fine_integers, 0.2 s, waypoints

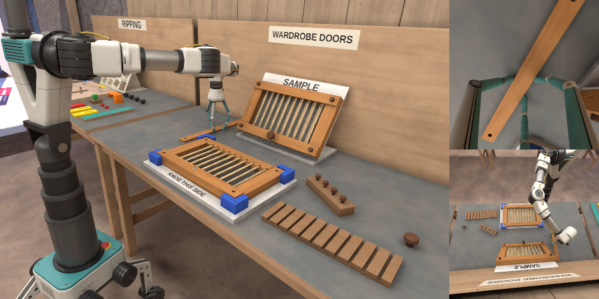R 679 -244 14, 0 0 -100, -26 -97 0, 50, tips 0 -33 201, 26 17 201, -27 17 201. Base. Camera -488 -1011 549, 77 48 -42, 53 -85 0
67949,-24433,1384,31136,-4064,-36,5048,0,-3252,20103,2578,1664,20087,-2683,1691,20125,0,0,0

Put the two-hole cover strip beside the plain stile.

67943,-24453,1835,31133,-4064,-35,3548,0,-2690,20030,2474,1257,20073,-2679,1382,20112,-8,5,1
